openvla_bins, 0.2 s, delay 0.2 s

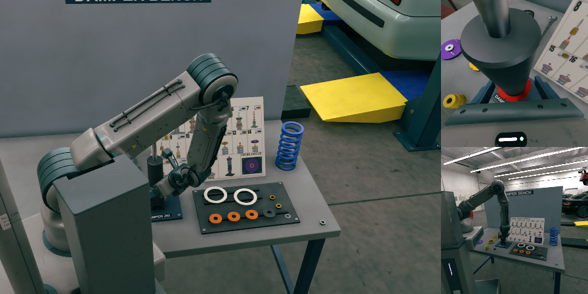R -210 133 1365, -62 27 74, 58 -48 66, 87. Base. Camera 1053, 6 -79 -62

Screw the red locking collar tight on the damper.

128 128 128 131 83 92 201 128 128 128
